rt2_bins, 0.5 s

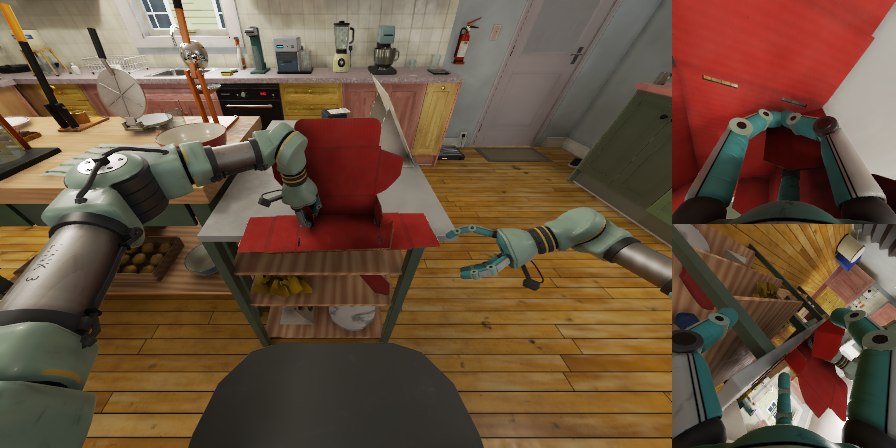R 470 -323 833, 9 84 -53, -12 54 84, 113, tips 0 -65 146, 56 32 146, -56 33 147. L 594 81 856, 12 -9 -99, 61 80 0, 1, tips 0 2 144, 3 -6 145, -14 7 144. Base. Head 0 42. Camera 105 -4 1286, 74 0 -67, 0 -100 0

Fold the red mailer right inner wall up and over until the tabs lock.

0 135 160 119 121 116 123 50 128 128 128 128 128 128 128 128 128 128 128 128 128 128 128 190 128 128 128 128 128 128 128 128 128 128 128 128 128 128
